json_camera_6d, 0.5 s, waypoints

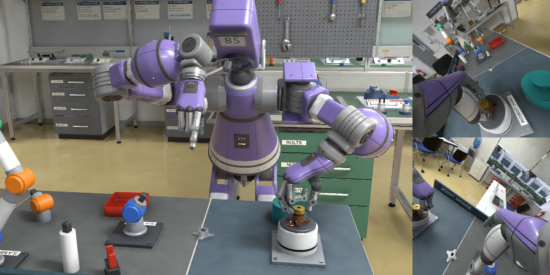R -24 1 1074, 1 96 28, -14 28 -95, 72, tips 15 -12 123, 15 105 124, 6 44 75, -10 40 66. L 213 160 1021, 1 96 29, 100 -1 0, 26, tips 15 -27 124, 24 -67 125, 6 -67 125, -10 -41 66. Base. Camera 558, -1 -96 -29
{"right": {"position": [-0.024, 0.001, 1.074], "rotation": [0.990, 0.026, -0.138, -0.140, 0.284, -0.949], "gripper": 0.072, "thumb": [0.015, -0.012, 0.123], "index": [0.015, 0.105, 0.124], "middle": [0.006, 0.044, 0.075], "ring": [-0.010, 0.040, 0.066]}, "left": {"position": [0.213, 0.160, 1.021], "rotation": [0.000, -0.288, 0.958, 1.000, -0.014, -0.005], "gripper": 0.026, "thumb": [0.015, -0.027, 0.124], "index": [0.024, -0.067, 0.125], "middle": [0.006, -0.067, 0.125], "ring": [-0.010, -0.041, 0.066]}, "base": [0.000, 0.000, 0.000]}

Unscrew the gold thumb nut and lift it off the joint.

{"right": {"position": [-0.024, 0.001, 1.074], "rotation": [0.990, 0.026, -0.138, -0.140, 0.284, -0.949], "gripper": 0.072, "thumb": [0.015, -0.012, 0.123], "index": [0.015, 0.106, 0.124], "middle": [0.006, 0.044, 0.075], "ring": [-0.010, 0.041, 0.066]}, "left": {"position": [0.213, 0.161, 1.021], "rotation": [-0.095, -0.285, 0.954, 0.995, -0.041, 0.087], "gripper": 0.023, "thumb": [0.015, -0.028, 0.124], "index": [0.024, -0.065, 0.125], "middle": [0.006, -0.065, 0.125], "ring": [-0.010, -0.040, 0.066]}, "base": [0.000, 0.000, 0.000]}
